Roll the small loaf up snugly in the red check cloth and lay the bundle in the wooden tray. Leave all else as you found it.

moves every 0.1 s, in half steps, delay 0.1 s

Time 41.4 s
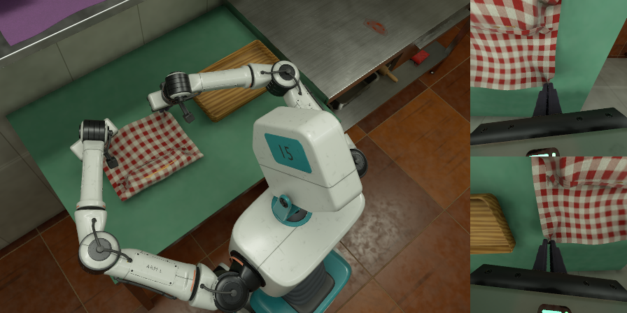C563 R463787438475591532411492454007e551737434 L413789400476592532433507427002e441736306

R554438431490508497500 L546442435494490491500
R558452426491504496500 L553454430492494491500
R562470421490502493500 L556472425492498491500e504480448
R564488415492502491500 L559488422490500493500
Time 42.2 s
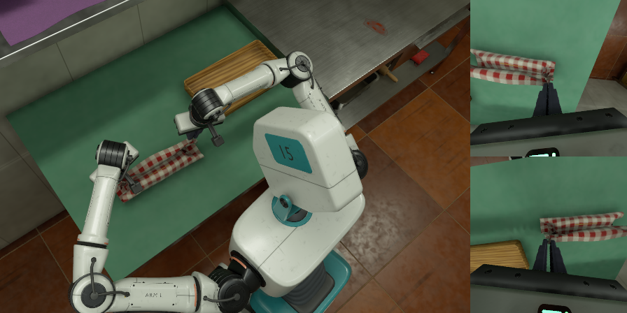C563 R489778405484596520408493461007e558728435 L436780370484596521438507422002e441730284

R537582450492500491500 L534574455490500493500e496522472
R526588465490500493500 L525580466490500493500e496522482
R515586484494500495500 L513576482e494524491
R502578497497500498500 L504570495497500498500
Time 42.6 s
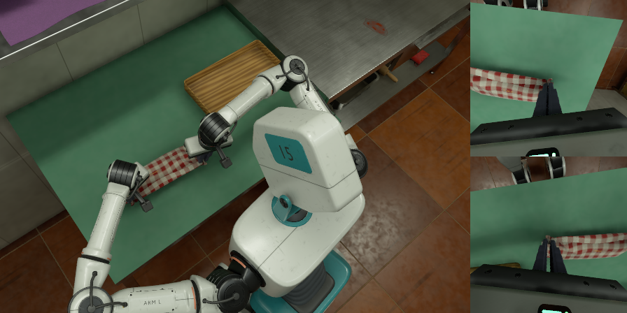C563 R496796395488598515408495462007e557735438 L443796361489598515439505421002e441735277

R494560508 L496556505
R489540514498500499500 L492544511
R489520514 L493526510
R493508510 L495510506
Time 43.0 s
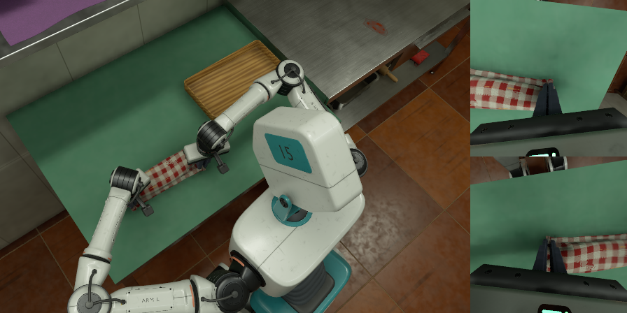C563 R494807397489598514408496462007e556743439 L442808362490599514439504421002e439740278

L498502503500500500500
hold
hold
hold
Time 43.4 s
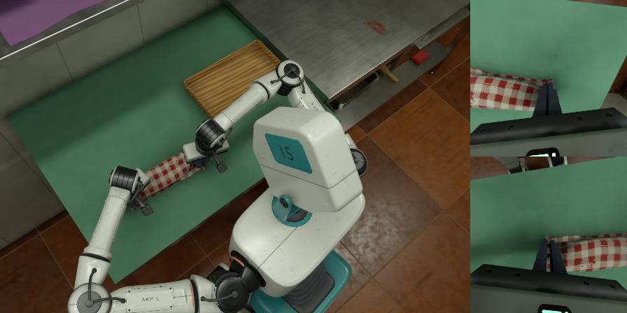C563 R494807398489598514408495462007e556743439 L442808362490599514439504421002e439740279

R500500500500500500515 L497502500500500500520
hold
hold
hold
hold
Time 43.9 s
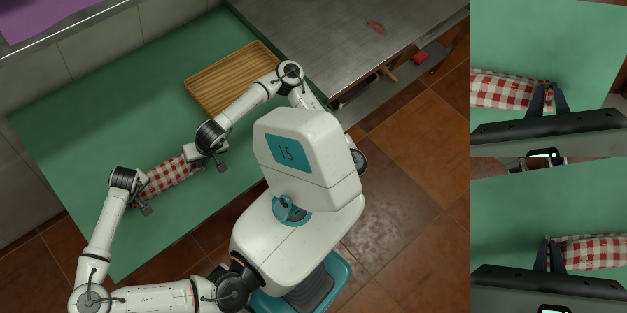C563 R494807398489598514408495462007e556743440 L442808362490599513439504421021e439740279

hold
hold
hold
R502496501 L501496498
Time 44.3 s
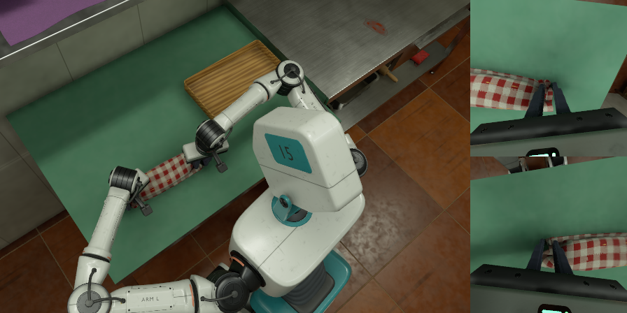C563 R494807398489598514408495462022e556743439 L442808362490599514439504421021e439740279

R506490499 L501490496
R508476496 L498478489500500500512
R511462496 L496464479502502501500
R508450496500502500513 L486454465500506503527
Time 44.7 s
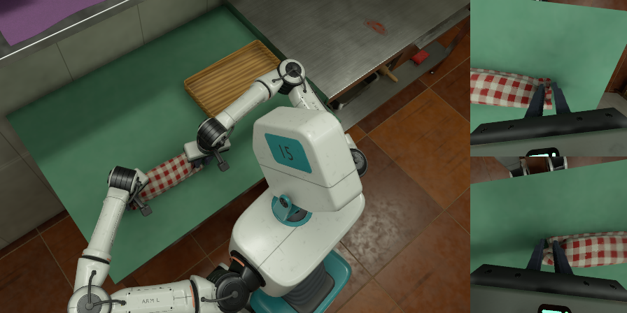C563 R495804397489598514408495462022e557741440 L441804361490598514439505421022e439740278

R502442494497508500500 L473446450500510503500
R490446493494520501528 L458444436501514506540
R474458491493532500500e483474480 L446444425502518507526
R458472489490544500531e473478472 L443446422502520507510
